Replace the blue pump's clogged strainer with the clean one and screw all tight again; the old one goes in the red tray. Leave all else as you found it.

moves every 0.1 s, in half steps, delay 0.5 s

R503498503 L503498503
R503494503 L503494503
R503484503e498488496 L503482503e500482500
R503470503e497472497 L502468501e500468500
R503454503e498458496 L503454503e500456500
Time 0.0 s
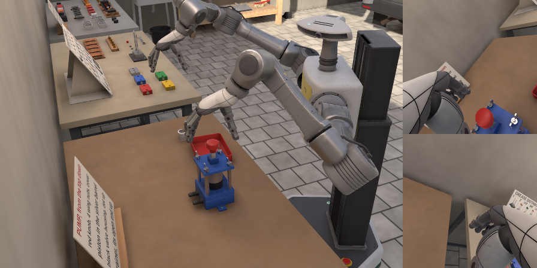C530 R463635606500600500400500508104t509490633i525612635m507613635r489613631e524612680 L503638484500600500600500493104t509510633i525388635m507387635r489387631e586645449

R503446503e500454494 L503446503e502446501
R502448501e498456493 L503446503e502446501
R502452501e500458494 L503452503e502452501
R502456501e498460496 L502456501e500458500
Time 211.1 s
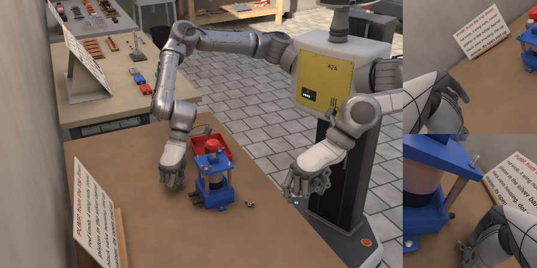C530 R473694499500600500460500408000t518541623i519563624m507547580r489544572e480605601 L556653434500600500593500537041t513489630i517410631m507453580r489457571e667589455

R502440501t502518492i504483491m500500496r500500497
R503420503t501517492i503484491r500500497
R502404504t501517492m500500497r500500497e507462516
R504390501t501517492m500500497r500500497e511456515
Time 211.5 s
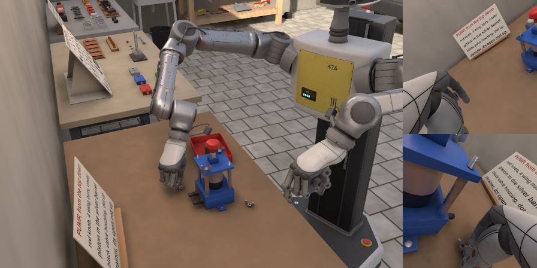C530 R473693499500600500460500408000t518544623i519561624m507547580r489544572e480605601 L556653434500600500593500537041t513489630i517410631m507453580r489457571e667589455

R510388498t501516492m500500497r500500497e513458509
R526400491t501516492m500500497r500501497
R552424482500502500500t501516492m500500497r500501497
R566454475t501516492m500500497r500501497
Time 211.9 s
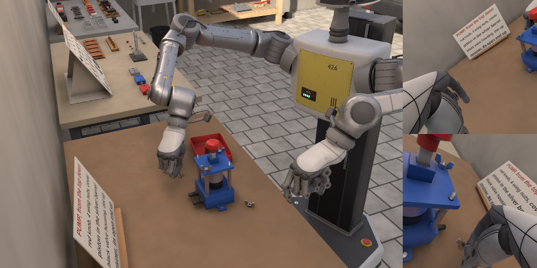C530 R473679499499600500460500408000t519545622i520559623m507547576r489544568e481600604 L556653434500600500593500537041t513489630i517410631m507453580r489457571e667589455

R559480477500502500500t501516492m500500497
R541496485t502516492m500501498r500501498
R520500496t502516492m500501498
Rt502516492m500501499r500502499
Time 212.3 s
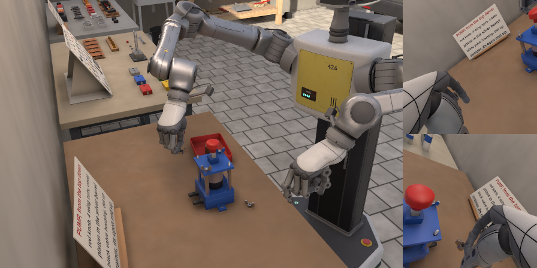C530 R477657498499600500460500408000t519546622i521559624m507547572r489544564e484589606 L556653434500600500593500537041t513489630i517410631m507453580r489457571e667590455

Rt502516492m500501499
Rt502516492
R499504504t502516492
R498518506t502516492
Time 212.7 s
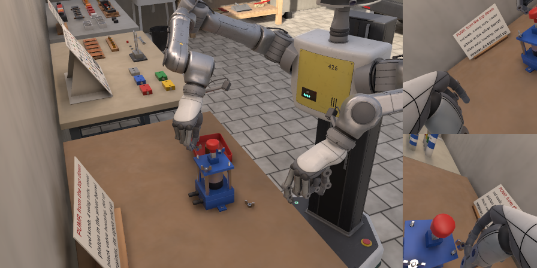C530 R488653493499600500459500409000t519546622i521559624m507547569r489545561e488584601 L556653434500600500593500537041t513489630i517410631m507453580r489457571e667590455

R498524506
R497518503
R499508502
hold
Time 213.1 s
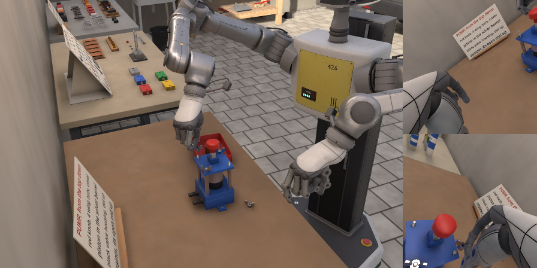C530 R488654493499600500459500409000t519546622i521559624m507549568r489547560e488583601 L556653434500600500593500537041t513489630i517410631m507453580r489457571e667590455

R500500503
R502500504
R502500507
R502500507
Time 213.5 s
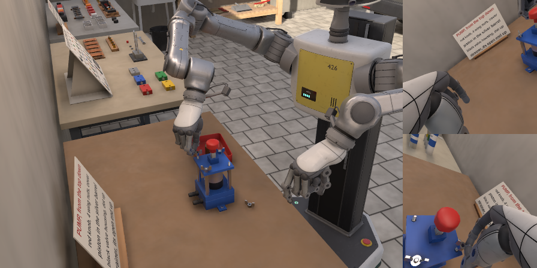C530 R487658493500600500459500409000t519546622i521559624m507549568r489547560e487585601 L556653434500600500593500537041t513489630i517410631m507453580r489457571e667590455

R503500505
R502500504
R502502501
R502504501
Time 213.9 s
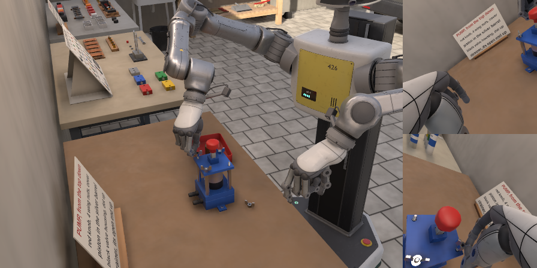C530 R487658493500600500459500409000t519546622i521559623m507549568r489547560e487586600 L556653434500600500593500537041t513489630i517410631m507453580r489457571e667590455

Re501502493
R500500503
hold
hold
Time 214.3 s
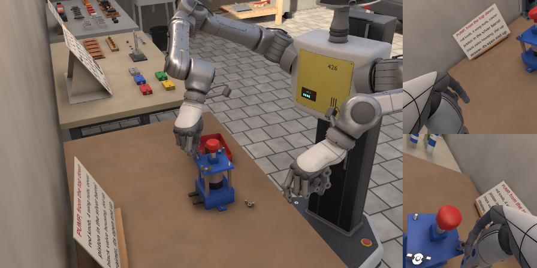C530 R487659494500600500459500409000t519546622i521559623m507549568r489547560e487585601 L556653434500600500593500537041t513489630i517410631m507453580r489457571e667590455

hold
R500500503t502509497i500490495
R500502503t500501500i500499500
Rt500499500i501500500
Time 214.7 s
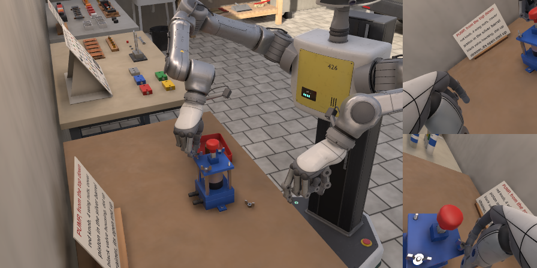C530 R487660493500600500459500409000t519546622i521559623m507549568r489547560e487585600 L556653434500600500593500537041t513489630i517410631m507453580r489457571e667589455

R502500504i501501499
Rt500500499i500501499
Rt500500499
R500498503t500496499i500504500
R500498503498500499500t498489500i499509500m500499505r500498505
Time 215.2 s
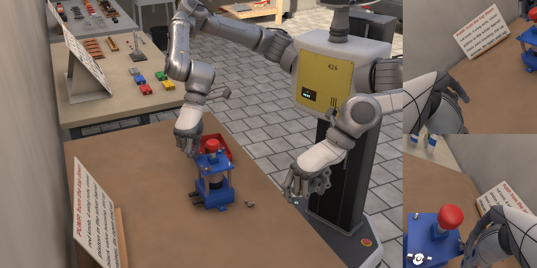C530 R487660493500600500459500409000t519544623i521560624m507549568r489547560e487585600 L556653434500600500593500537041t513489630i517410631m507453580r489457571e667589455

R503500505494500498500t498487500i497511500m500499506r500497507
R505500510488500498500t498488501i497510500m500500506r500497507
R508500512483500499500t498489500i497510500m500500506r500499506
R511500512481498497500t498489500i498510500m500500506
R511500512480498499500t498489503i498510504m500499505r500500503
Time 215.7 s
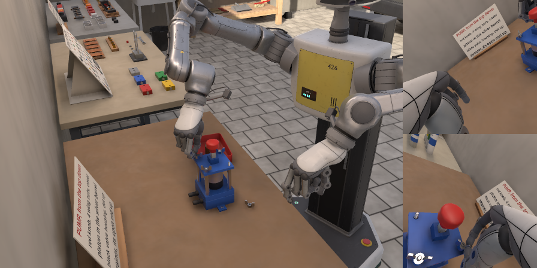C530 R487660493500600500459500409000t518541621i521564623m507549568r489547560e487585600 L556653434500600500593500537041t513489630i517410631m507453580r489457571e667589455

R511500512480500499500t498489506i499510507
R511500512481500497500t498492506i499509507
R512500510481498497500i500504504
R512500510487498500500i500501501e498500512
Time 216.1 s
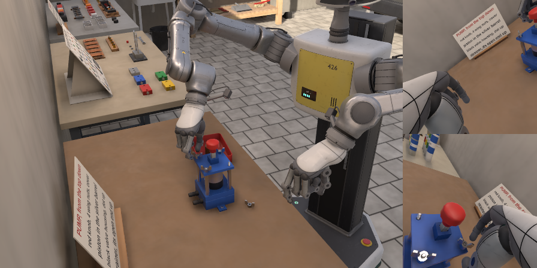C530 R489660494501600491459492409021t516526622i518578624m507548577r489544569e486585604 L556653434500600500593500537041t513489630i517410631m507453580r489457571e667589455

R511502512
R507500514t499498501
R503500515
R499500517
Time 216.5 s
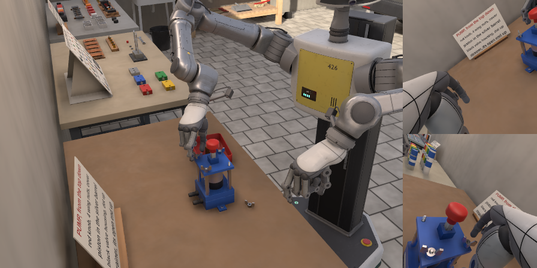C530 R491661495502597476459479411039t513513628i516591631m507547580r489544571e485585609 L556653434500600500593500537041t513489630i517410631m507453580r489457571e667589455

R497500516
R499498510
R500498506
hold
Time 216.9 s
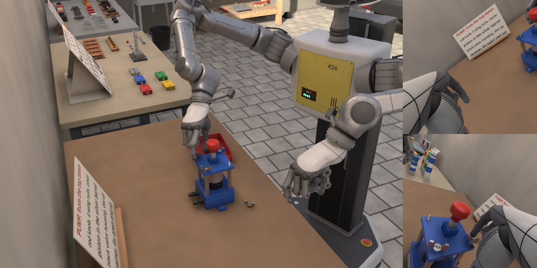C530 R493661497503596473460476412041t513512630i516591632m507547580r489544571e485585612 L556653434500600500593500537041t513489630i516410631m507453580r489457571e667590455

Ri500498500
L499496507t501498498i500502498
R499498510i501498500 L490496521500492500500t502495495i500505495
R498498514498500499500i501497500 L479498534500480500500t502492493i500508493
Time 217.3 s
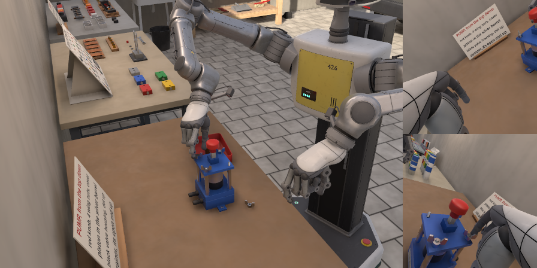C530 R492661500503596473460476412042t512511630i516592631m507547580r489544571e484585614 L556653434500600500593500537041t513489630i517410631m507453580r489457571e667590455

R499500517 L466504552500472500500t502491495i500509495
R500500518 L457508566500466500500t502491497i501510497
R503498518i500494500 L455512572500464500500i501510499
R507498516 L456514570500464500500t501496500i501506500e418490498
R511498515i500493500 L456520570500464500500t500497500i500504500e409490502
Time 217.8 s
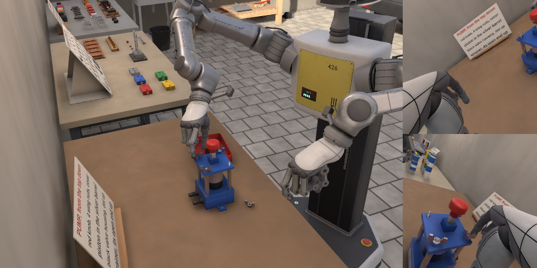C530 R492661500503596473460476412043t512511630i516593632m507547580r489544571e484585615 L554653436500600500591500541035t514485626i517414628m507453580r489457571e667589455

R514498512 L455528572500464500500t501496500i500502500e400494504
R518500507i500494499 L456538567499466502500e395502506
R519500503 L458550564500468500500i501504499
R518500500 L465562557500476500500t501491498i502511496m500500497r500500498
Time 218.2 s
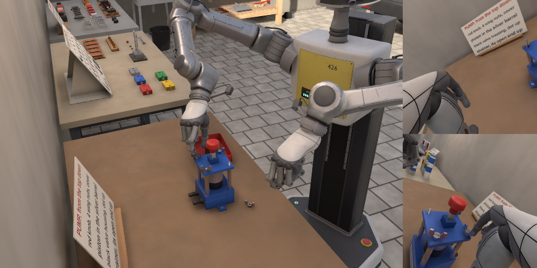C530 R492661503503596472460476412043t512511630i516593632m507547580r489544571e484585618 L545655449500600500578499563019t516475622i517426624m507453580r489457571e656588454

R518498497i501499500 L470570551500482500500t500499500i500501500m500499500r500500501
R516498493i501501501 L479560537500488500500i499496501r500500501
R515498492i502501501 L488542524500492500500m500500502
R513498488i502502501 L497520510e478510505
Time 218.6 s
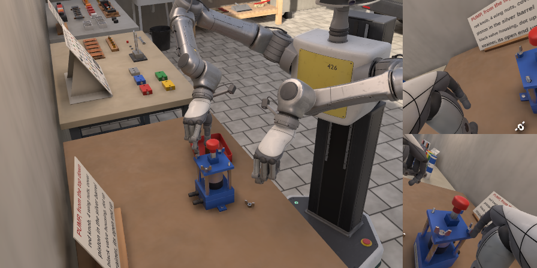C530 R494661505503596472459476412040t512511630i515588631m507547580r489544571e484584619 L536663464500600500559500581014t516471622i518429624m507453580r489457571e636587455

R512498486i502502500
R507498485i501503500
R502500486i501504500 L503498500
R496500486i500505500
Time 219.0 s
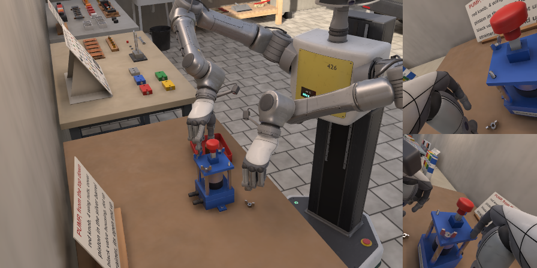C530 R497661504503596472459476412040t512511630i515587631m507547580r489544571e484584617 L529676473501600500549500587011t517469622i518430623m507453580r489457571e618593456

R493500489i500505500
R492500491i500506500
R488500492
R485500496i499506500
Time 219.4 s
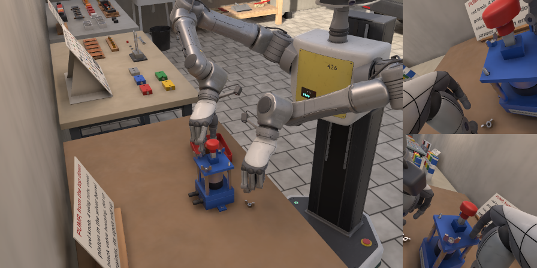C530 R498661501503596472460476412040t512511630i517587631m507547580r489544571e484584615 L529678474500600500548500588013t516470622i518429623m507453581r489457571e615594457

R484500500i498506500
R483500504500502500500
R484498507i498503500
R487498510i498501500e500496506
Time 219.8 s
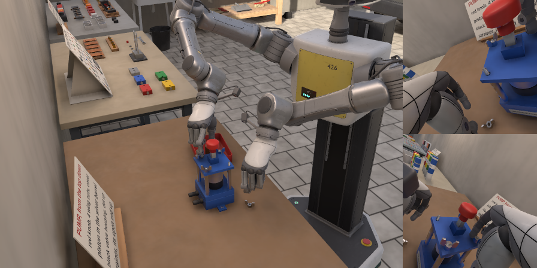C530 R497661499503596472460476412041t512511630i518589631m507547580r489544571e484585613 L529678474500600500548500588013t516470622i518429623m507453581r489457571e615594457

R488500514i498499500
R491500516i498498500
R494498516i498497500
R497498516i499496500
